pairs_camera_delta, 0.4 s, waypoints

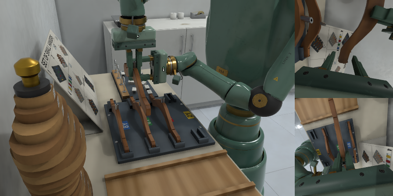R -37 -76 665, 0 87 49, -96 13 -23, 11. L -53 -97 796, -96 13 -24, 0 -87 -49, 52. Base. Camera 487, 0 -87 -49

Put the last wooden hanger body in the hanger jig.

R: position x=-2 y=-4 z=+5 rotation rx=+0.0 ry=+0.0 rz=+0.1 grip=-11 | L: position x=+44 y=+23 z=-43 rotation rx=-0.1 ry=-0.1 rz=+0.0 | base forward=+0 left=+0 turn_left=+0.0
